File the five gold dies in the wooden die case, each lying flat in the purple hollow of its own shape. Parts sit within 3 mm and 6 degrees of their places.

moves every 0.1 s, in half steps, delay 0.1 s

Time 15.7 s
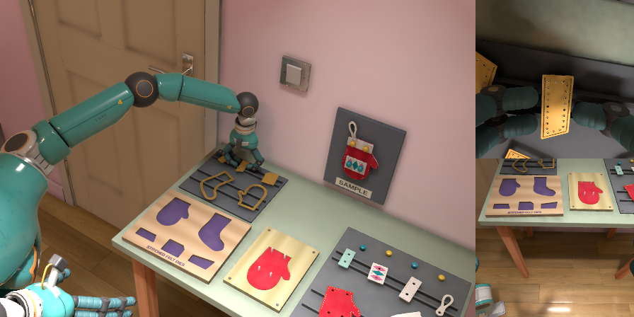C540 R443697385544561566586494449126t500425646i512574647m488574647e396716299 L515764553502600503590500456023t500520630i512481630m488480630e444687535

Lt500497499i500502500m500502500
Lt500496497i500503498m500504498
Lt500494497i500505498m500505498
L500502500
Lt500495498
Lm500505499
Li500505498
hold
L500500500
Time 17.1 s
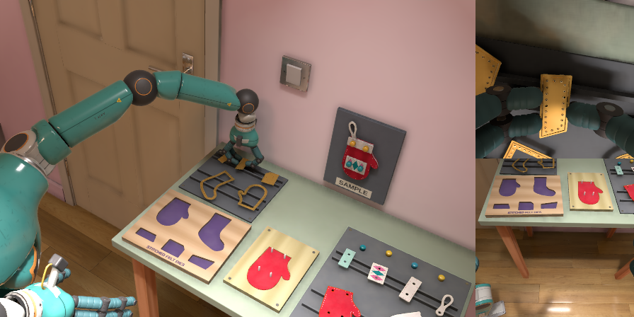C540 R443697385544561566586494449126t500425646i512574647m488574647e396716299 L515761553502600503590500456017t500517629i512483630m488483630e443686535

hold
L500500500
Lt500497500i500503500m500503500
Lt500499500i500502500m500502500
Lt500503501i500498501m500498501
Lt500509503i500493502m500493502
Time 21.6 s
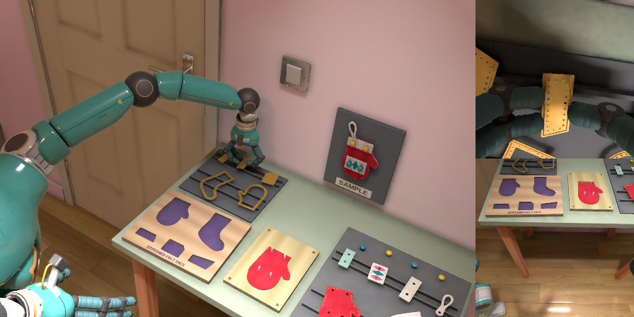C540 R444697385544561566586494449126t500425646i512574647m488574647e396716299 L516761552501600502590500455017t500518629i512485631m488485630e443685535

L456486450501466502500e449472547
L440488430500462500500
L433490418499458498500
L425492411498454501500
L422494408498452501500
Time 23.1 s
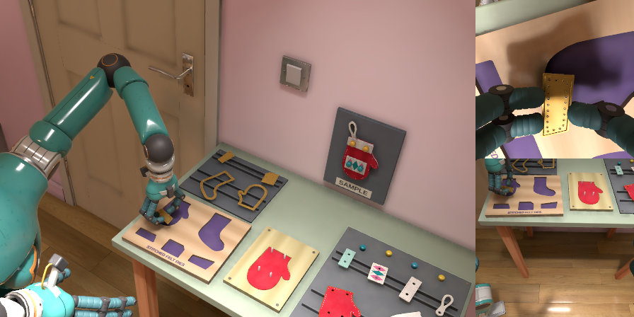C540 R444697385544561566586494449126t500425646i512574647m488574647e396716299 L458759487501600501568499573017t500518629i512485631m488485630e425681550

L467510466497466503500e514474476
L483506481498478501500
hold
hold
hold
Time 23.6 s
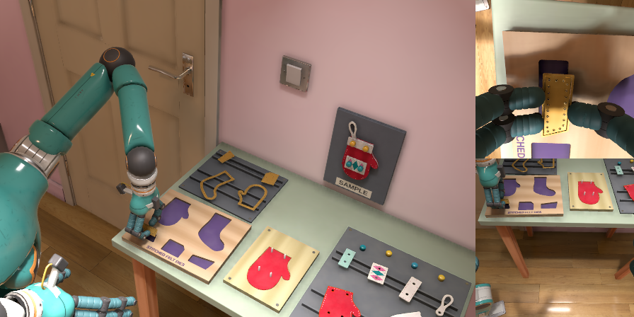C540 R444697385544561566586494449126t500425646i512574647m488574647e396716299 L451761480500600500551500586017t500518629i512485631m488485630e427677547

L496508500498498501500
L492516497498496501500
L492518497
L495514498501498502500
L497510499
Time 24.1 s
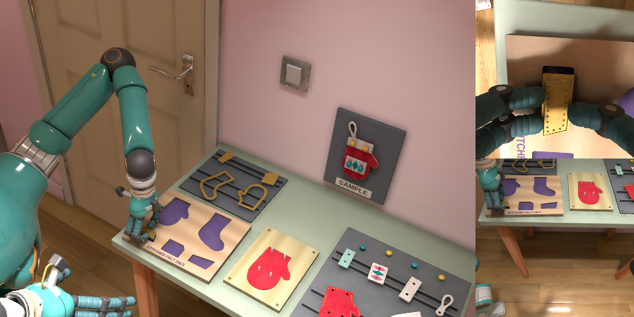C540 R444697385544561566586494449126t500425646i512574647m488574647e396716299 L450764480500600499549501587017t500518629i512485631m488485630e429676545

L500508500
hold
hold
hold
L501500502
hold
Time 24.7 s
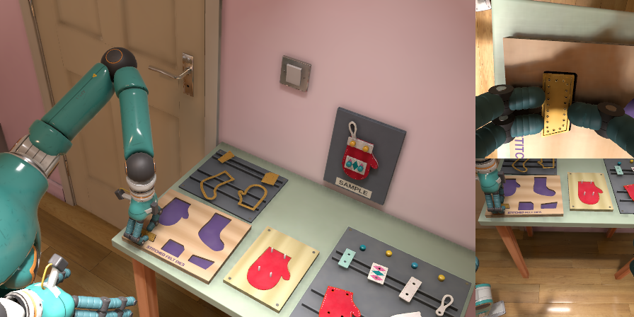C540 R444697385544561566586494449126t500425646i512574647m488574647e396716299 L450766480499600500549501587017t500518629i512485631m488485630e429676545

L501500502
hold
hold
Lt500498500
Lt500499500i500501500m500501500
Lt500501500i500499500m500499500
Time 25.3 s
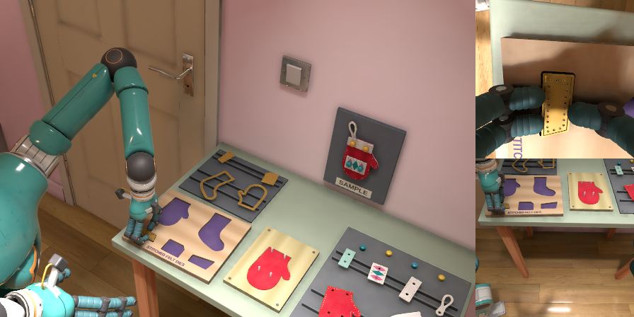C540 R444697385544561566586494449126t500425646i512574647m488574647e396716299 L450766480499600500549501587017t500518630i512485631m488485630e429676545

Lt500502499i500497500m500497500
Lt500504500i500496500m500496500
Lt500503500i500495500m500496500
Lm500497500
Li500498500
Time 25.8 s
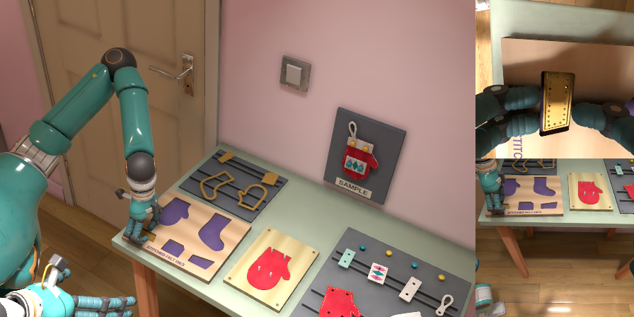C540 R444697385544561566586494449126t500425646i512574647m488574647e396716299 L450766480499600500549501587025t500522629i512480631m488481631e429676545

hold
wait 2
L500496500t500502500i500498500m500497500
L501490502500498500500
L508482514499490498500m500498500
L520474530499482498500
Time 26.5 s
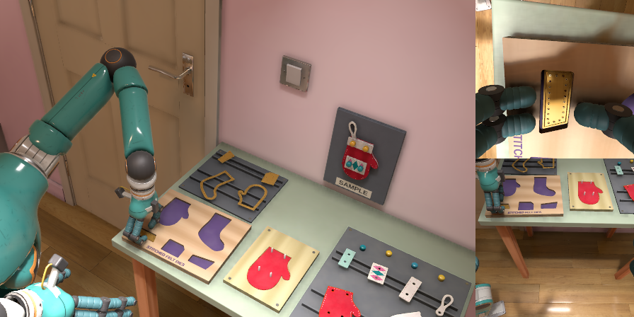C540 R444697384544561567586494449126t500425646i512574647m488574647e396716299 L451763482500600499546501589029t500524629i512478631m488477631e427678548

L539474557502474499500
L554478581502466499500
L559484592500464500500
L559490594500464500500
L559496592503464501500e474546520
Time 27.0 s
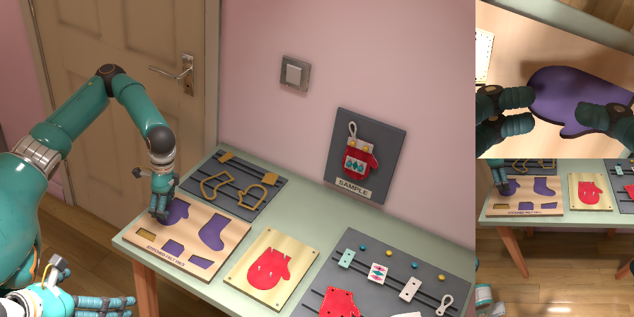C540 R444697385544561567586494449126t500425646i512574647m488574647e396716299 L466758504500600498515502599030t500524629i512478631m488477631e417701562

L557500593504464500500e483524510
L559500594504464498500e484518509
L559500594502464499500e495506502
L559502592502464499500
L559502592502464499500
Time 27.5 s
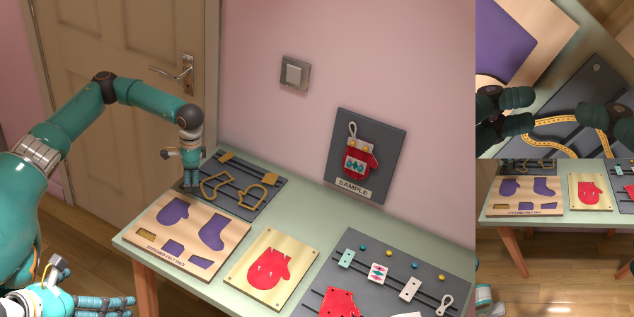C540 R444697385544561567586494449126t500425646i512574647m488574647e396716299 L480758527499600499484501599030t500524629i512478631m488477631e414705564

L560502589502466499500
L559506588500466500500
L556508582501466502500
L551510580501468502500
L547508575502468499500e555400436
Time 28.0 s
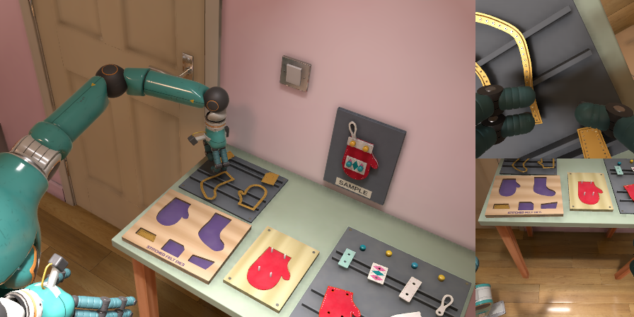C540 R444697385544561566586494449126t500425646i512574647m488574647e396716299 L495759551499600498453501588030t500524629i512478631m488477631e422691557

L542508569502466499500e561434431
L534514551502468499500e556472444
L526512534502474499500e537498466
L513506518500486500500e519504483
hold
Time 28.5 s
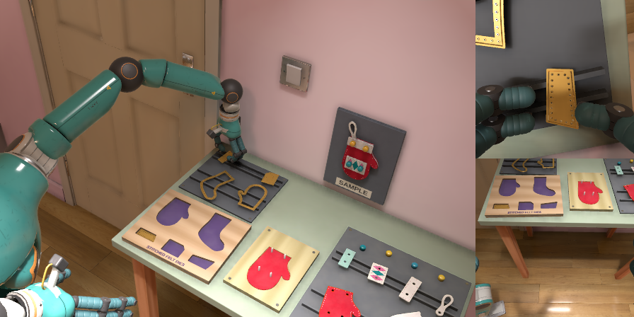C540 R444697385544561566586494449126t500425646i512574647m488574647e396716299 L504761563500600500434500575030t500524629i512478631m488477631e434683545

L498500501
hold
hold
hold
L497508503
L496516506502498499500
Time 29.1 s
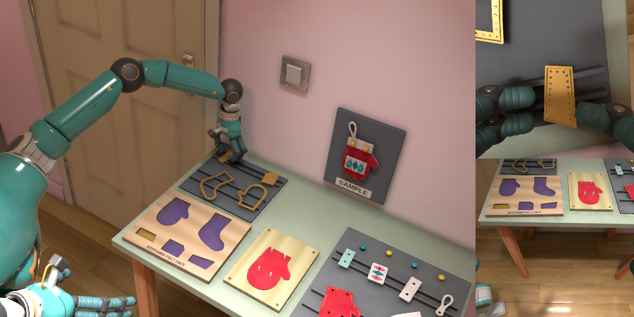C540 R444697385544561566586494449126t500425646i512574647m488574647e396716299 L503761563500600500434500575030t500524629i512478631m488477631e434683545

L497518503
L499514503
L500508500
hold
hold
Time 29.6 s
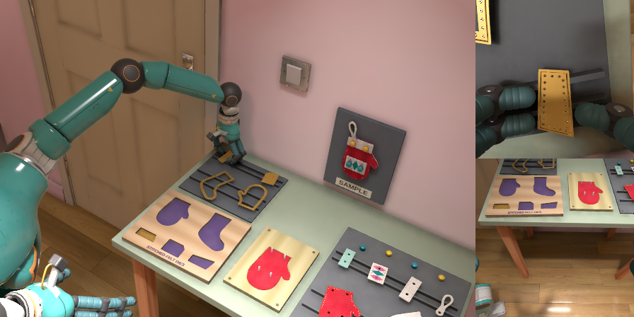C540 R443697385544561567586494449126t500425646i512574647m488574647e396716299 L503764564500600500433500574029t500524629i512478630m488478630e434683545

Lt500494500i500505500m500508500
Lm500510500
Li500505500m500505500
Lt500501500i500505500m500499500
Li500501500m500501500
Lt500499499i500502499m500503499
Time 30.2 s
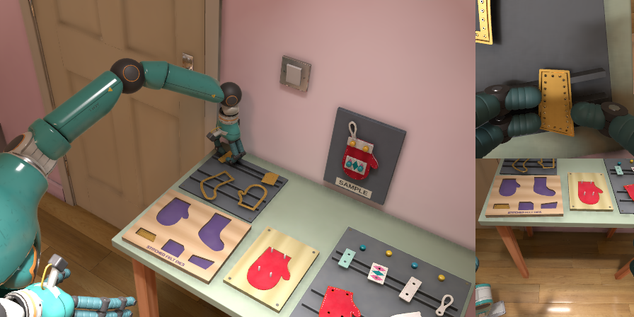C540 R443697385544561566586494449126t500425646i512574647m488574647e396716299 L503764564501600500433500574022t500521629i512483631m488482631e434683545

Lt500496498i500502498m500505498
Lt500494497i500504498m500506498
hold
Lt500493497i500505498m500507498
hold
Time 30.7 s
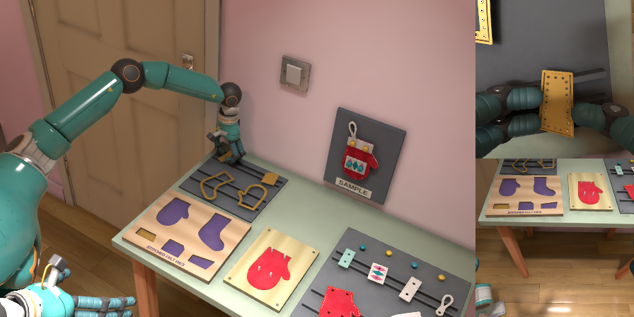C540 R443697385544561566586494449126t500425646i512574647m488574647e396716299 L503764564501600500433500574021t500521629i512483630m488482631e434683545

hold
L498496501
L498490501
L500484500
L500484500
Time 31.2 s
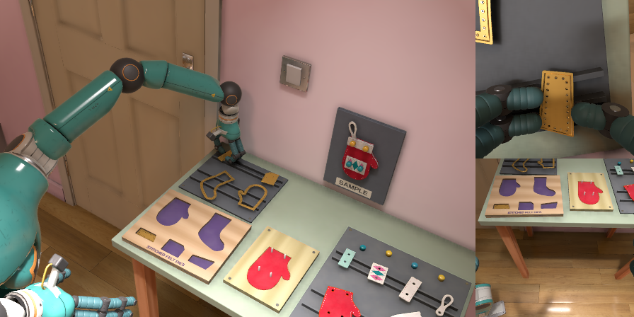C540 R444697385544561566586494449126t500425646i512574647m488574647e396716299 L503763564501600500433500574021t500521629i512484630m488483631e433683545

L502490499
hold
hold
hold
L498492486500508500500
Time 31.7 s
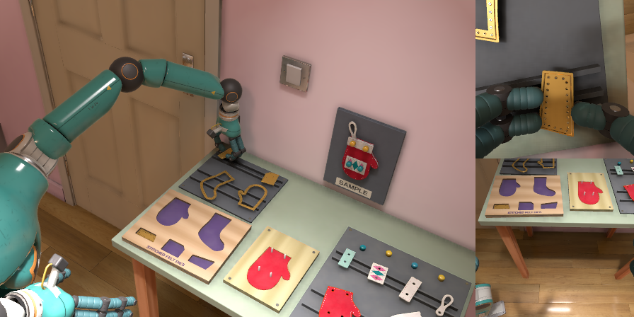C540 R444697385544561566586494449126t500425646i512574647m488574647e396716299 L503761563500600500433500575021t500521630i512484630m488483631e433683545

L497484464500518500500
L494482433500526500500
L489484406500530500500
L488488394500530500500
L487494392500530500500
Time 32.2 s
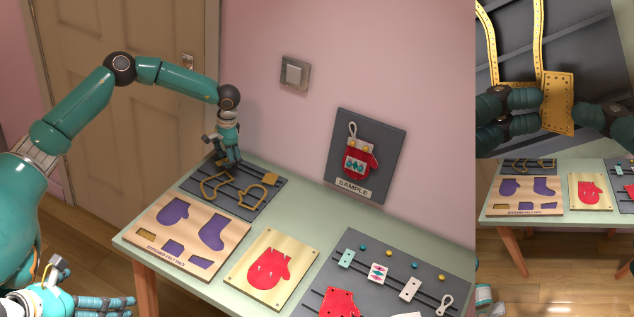C540 R444697385544561566586494449126t500425646i512574647m488574647e396716299 L501757544500600500452500588021t500521630i512484630m488483631e428679548

L486496395498532501500
L486498395498532501500
L486498395498530501500e515478474
L487500396498530501500e518478468
L487500396498532501500e521476460
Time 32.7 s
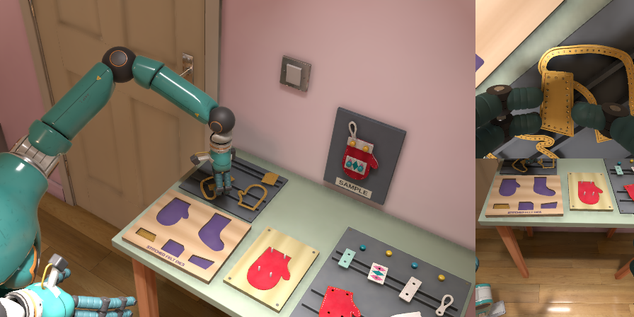C540 R444697385544561566586494449126t500425646i512574647m488574647e396716299 L496757513500600500482499598021t500521630i512484630m488483631e431672541

L487498396500532500500e523476454
L486498395497530499500
L487500396497530499500e527486453
L487500396498530501500e530500460
L488500396498530501500e535514465
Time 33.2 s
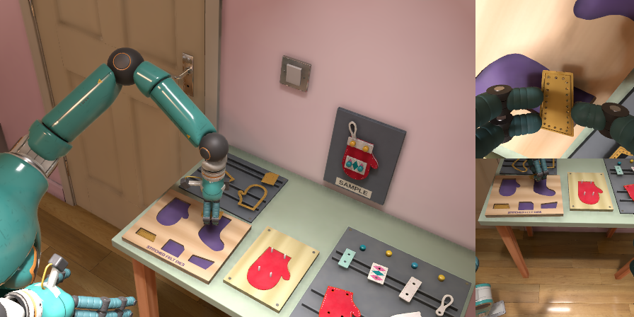C540 R444697385544561566586494449126t500425646i512574647m488574647e396716299 L493757486500600500509500600021t500521630i512484630m488483631e439668528

L489504397499532498500e537520464
L488506400499532498500e537522460
L489506411498530501500e534526463
L492506427498528501500e527524468
L495508450497524499500e520524482
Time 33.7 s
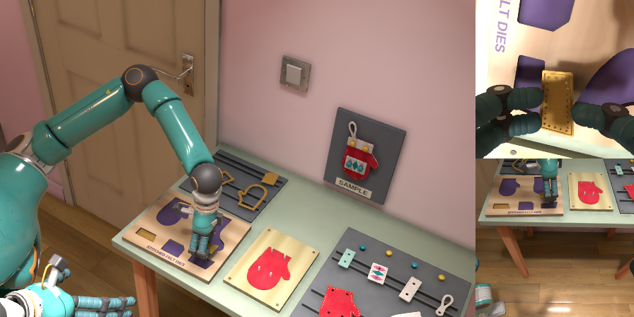C540 R444697385544561566586494449126t500425646i512574647m488574647e396716299 L490759461499600500538500593021t500521630i512484630m488483631e448674517

L498506470499518498500t500493497m500507496e515526495
L500502489
L501500497
hold
hold
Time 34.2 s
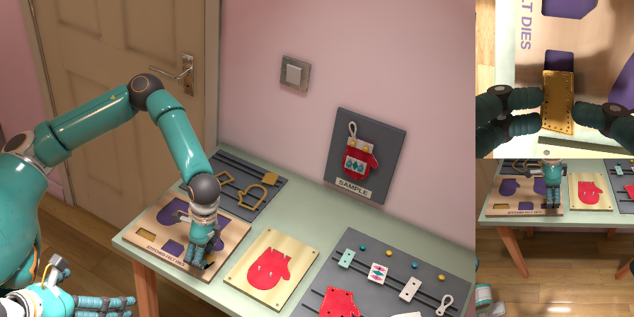C540 R444697385544561566586494449126t500425646i512574647m488574647e396716299 L489760456500600500545500589021t500521630i512484630m488483631e450677516

L494510505498502501500
L488520508
L490520507500502500500
L493516503
L496512502
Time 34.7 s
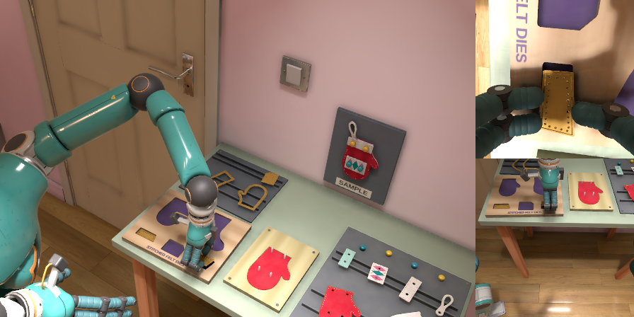C540 R444697385544561566586494449126t500425646i512574647m488574647e396716299 L487764458500600500546500589021t500521630i512484630m488483631e450678518

L498508501
L500504500
L500502500
hold
hold
L500500500500502500500i500503499
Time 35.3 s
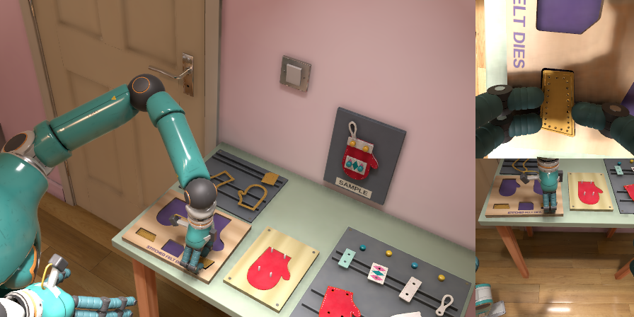C540 R444697385544561566586494449126t500425646i512574647m488574647e396716299 L487765458500600500546500589021t500521630i512484630m488483631e450678517

hold
L502500499500502500500
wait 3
Lt500496498i500502499m500504498
Lt500501500i500501500m500501500
Lt500502500i500498500m500498500
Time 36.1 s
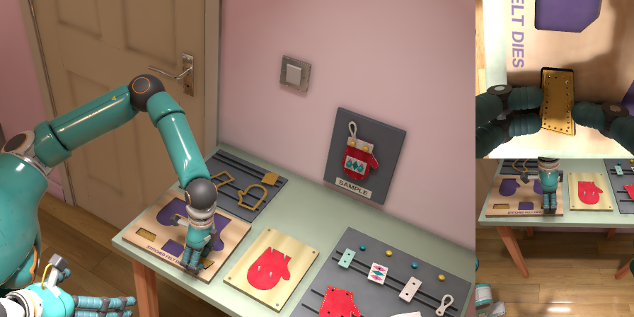C540 R444697385544561566586494449126t500425646i512574647m488574647e396716299 L487765458500600500548500588021t500521630i512484630m488483631e450679517

Lt500503500i500497500m500497500
Li500494500m500495500
Lt500501500
Li500497500
Lt500499500
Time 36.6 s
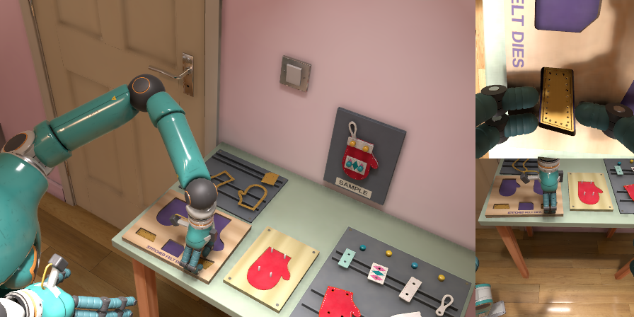C540 R444697385544561566586494449126t500425646i512574647m488574647e396716299 L487765458500600500548500588028t500524630i512479630m488479631e450679517

hold
hold
L500490500t500502500i500497500m500497500
L501478502500498500500
L510468517500488500500
L518464531500478500500
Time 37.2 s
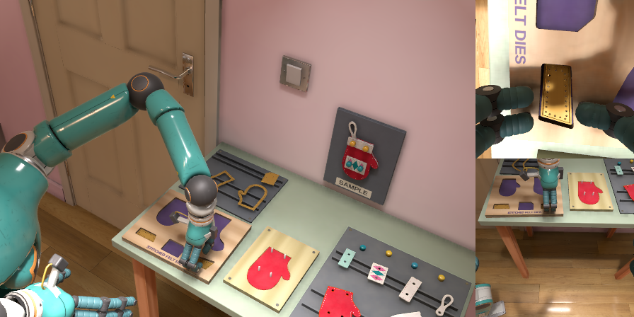C540 R444697385544561567586494449126t500425646i512574647m488574647e396716299 L488761459500600500544500590032t500525630i512476631m488476631e449677519

L513474525500482500500
hold
hold
hold
hold
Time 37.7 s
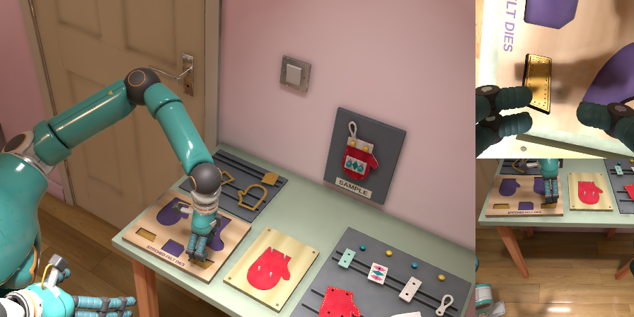C540 R444697385544561566586494449126t500425646i512574647m488574647e396716299 L490757462500600500537500593033t500525630i512475631m488475631e448676521

B501500500
B509504498
B521512496
L507504501 B531518494
B532518493
B524513495
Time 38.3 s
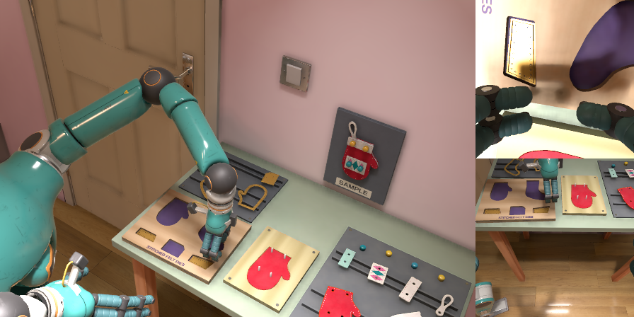C540 R456697387545561566585494448126t500425646i512574647m488574647e407716302 L504758464500600500539501592033t500525630i512475631m488475631e462676522

B510505498
hold
hold
hold
hold
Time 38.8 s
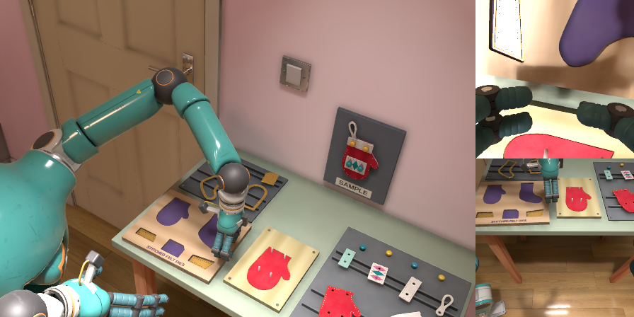C540 R458697386545561566585494448126t500425646i512574647m488574647e409716302 L505757463500600500539500592033t500525630i512475631m488475631e465676522

hold
hold
L505500515500484500500t500504500i500496500m500496500
L514500537500468500500t500505500
L529500570500456500500
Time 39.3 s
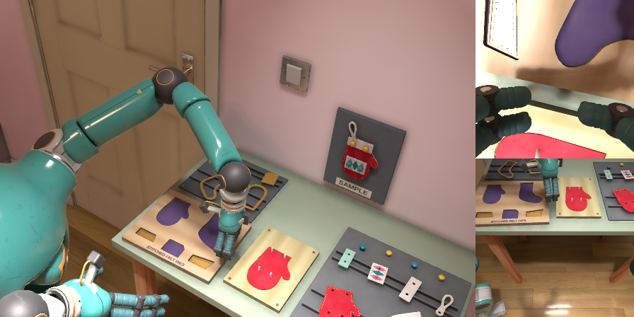C540 R458697386545561566585494448126t500425646i512574647m488574647e409716302 L507757467500600500528500596038t500528630i512473631m488473631e464676525

L539502597501448502500
L543502610501442502500e479518551
L543500612502442499500
L543502612502444499500
L543502610500444500500
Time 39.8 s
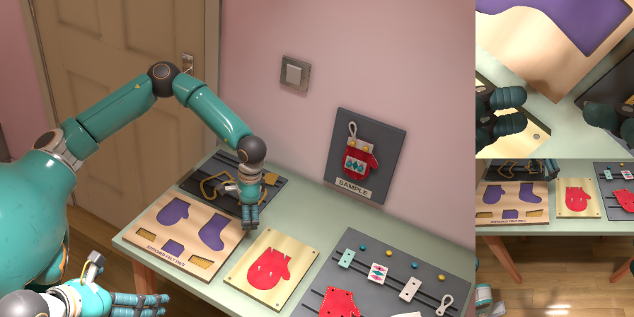C540 R458697387545561566585494448126t500425646i512574647m488574647e409716302 L519758496500600500476500597042t500530630i512471631m488471631e458680537

L543502610501442502500
L543504610503442501500
L543506610502444499500e505520506
L543510610502442499500
L537512597501442502500
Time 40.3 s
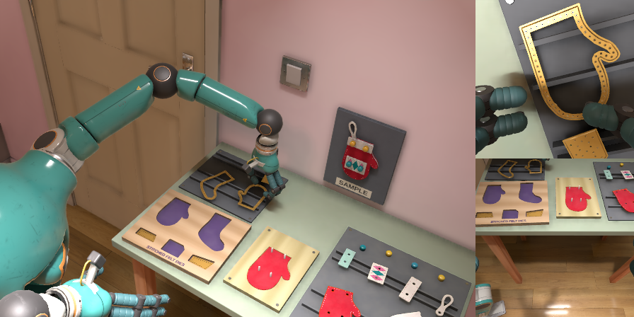C540 R458697387545561566585494448126t500425646i512574647m488574647e409716302 L531759526500600500428500570042t500530630i512471631m488471631e458684539

L531510578501446502500
L521510552502456499500
L513508534502468499500
L507504516502482499500
hold
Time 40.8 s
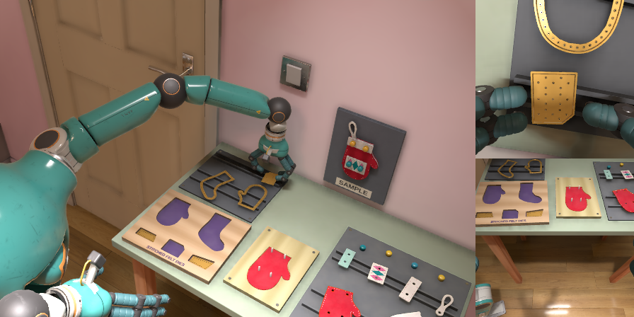C540 R458697387545561566585494448126t500425646i512574647m488574647e409716302 L536761539500600500408500539042t500530630i512471631m488471631e463688535

hold
hold
L499508498
L499518498
L499520498
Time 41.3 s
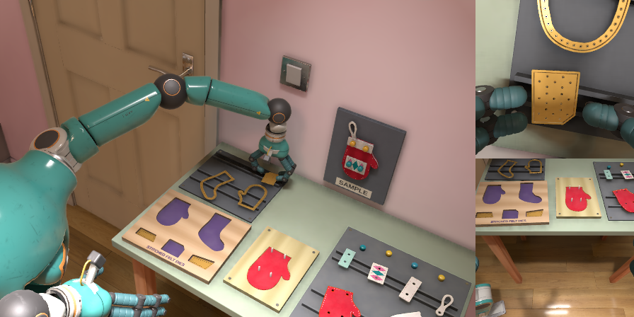C540 R458697387545561566585494448126t500425646i512574647m488574647e409716302 L536763539500600500408500539042t500530630i512471631m488471631e463688535

L499514498
L502506499
hold
L500502500
Lm500499500
Lt500493500i500504500m500504500
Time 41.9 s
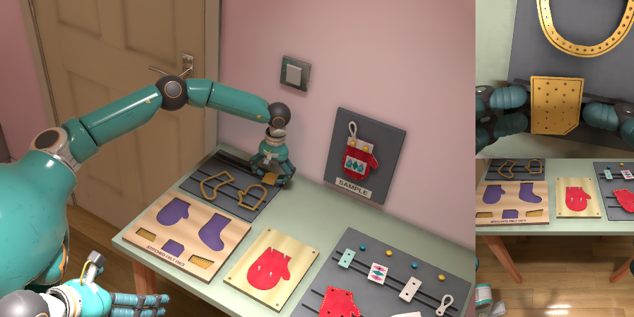C540 R458697387545561566585494448126t500425646i512574647m488574647e409716302 L536764539500600500408500539042t500530630i512471631m488472631e463689535

Li500505500m500505500
Li500505500
Li500505500m500505500
Lt500501498i500501499m500501499
Lt500498497i500503498m500503498
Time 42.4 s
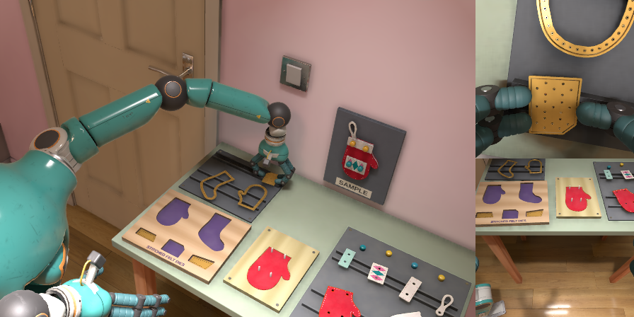C540 R458697386545561566585494448126t500425646i512574647m488574647e409716302 L536764539500600500408500539033t500526630i512475631m488475631e463689535

Lt500495497i500504498m500504498
hold
Lt500493498i500505499m500505499
hold
Li500506498
Lm500506498
hold
L500498500
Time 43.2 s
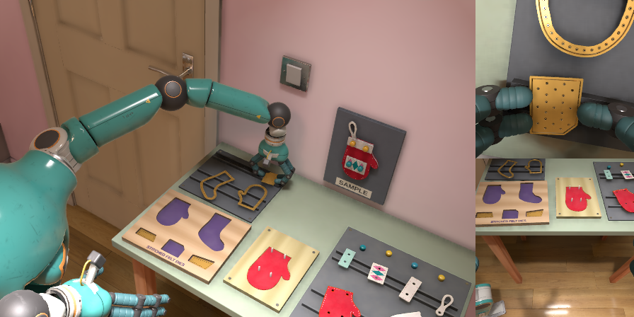C540 R458697387545561566585494448126t500425646i512574647m488574647e409716302 L536765539500600500408500539033t500526630i512476631m488476630e463689535

L500494500
L500488500
L500484500
L500482500
hold
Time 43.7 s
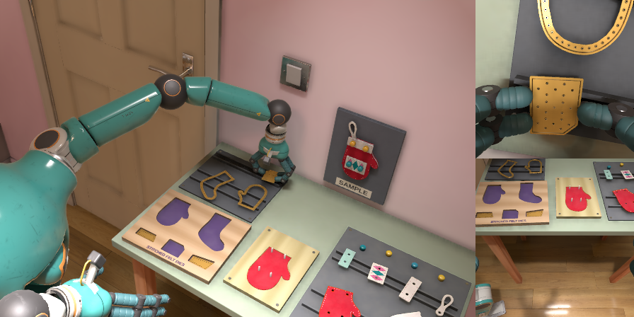C540 R458697387545561566585494448126t500425646i512574647m488574647e409716302 L536761539500600500408500539033t500526630i512476631m488476630e463688535

L500496500
hold
hold
L490496487499516498500
L475492469499532498500
L452490447500540500500e460482544
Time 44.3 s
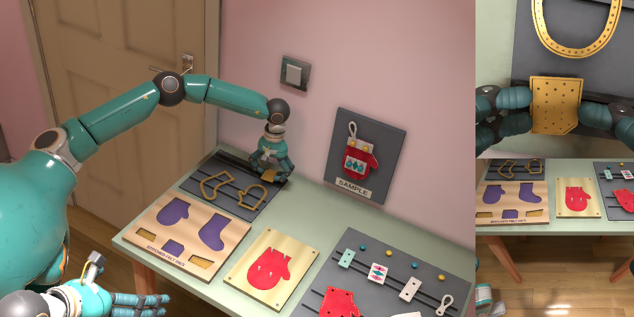C540 R458697387545561566585494448126t500425646i512574647m488574647e409716302 L534760536501600500413500550033t500526630i512476631m488476630e460685538

L435490428500546500500
L427492419500550500500
L422494412500554500500
L418496410498554501500
L417498412498554501500
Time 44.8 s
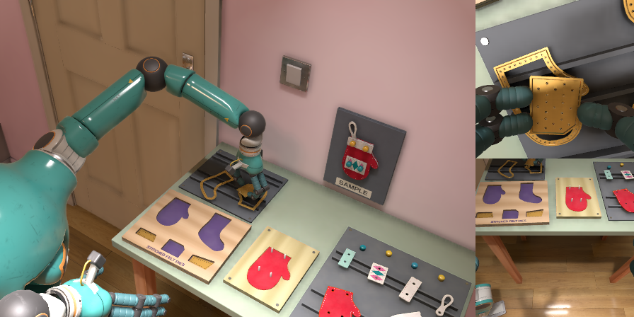C540 R458697386545561566585494448126t500425646i512574647m488574647e409716302 L513759514501600500446500584033t500526630i512476631m488476630e449683549

L417500412500554500500
L419500411500554500500
L419502411499554503500
L417502412499554503500e511492486
L417504412498554501500e517490479
